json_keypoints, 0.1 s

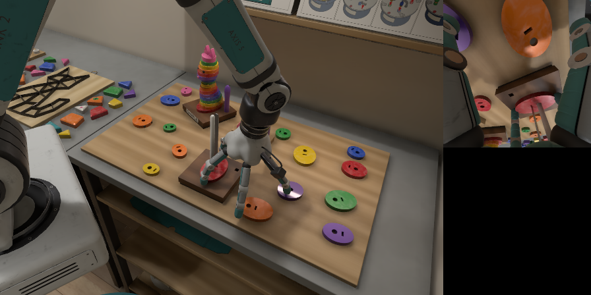R 493 -5 40, -7 16 -99, -58 80 17, 158, tips 0 -118 127, 110 -36 131, 53 65 145, -45 53 147, -110 -36 131. Base. Camera 157 -409 570, 44 62 -65, 83 -56 3
{"arm": {"points": [501.8, -24.1, 158.2, 544.5, -76.4, 24.9, 441.2, 65.4, 55.1], "thumb": [0.0, -118.4, 126.8], "index": [109.5, -35.7, 130.6], "middle": [53.2, 64.9, 145.5], "ring": [-45.1, 53.0, 147.3], "little": [-109.5, -35.7, 130.6]}, "base": [0.0, 0.0, 0.000]}

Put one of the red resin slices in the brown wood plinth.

{"arm": {"points": [501.6, -24.2, 158.3, 542.0, -73.4, 25.7, 443.4, 62.1, 54.4], "thumb": [0.0, -118.4, 126.5], "index": [111.2, -36.2, 129.1], "middle": [45.4, 64.4, 146.5], "ring": [-36.6, 54.9, 147.8], "little": [-111.2, -36.2, 129.1]}}
